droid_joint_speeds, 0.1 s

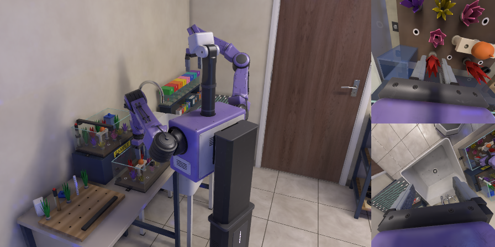R joints 160 37 39 68 77 145 137, 474 -347 538, 0 0 -100, 0 100 0, 94. L joints 120 -10 22 79 -8 -50 71, 537 49 63, 0 0 -100, -38 92 0, 35. Torso joints 786. Base. Camera -699 858 929, 66 -63 -41, -70 -72 -1

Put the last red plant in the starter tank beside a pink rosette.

[0.00, 0.00, 0.00, 0.00, 0.00, 0.00, 0.00, 0.00, 0.01, -0.01, 0.00, 0.02, 0.00, 0.02, 0.01, 0.52, 0.000, 0.000, 0.000, 0.00]
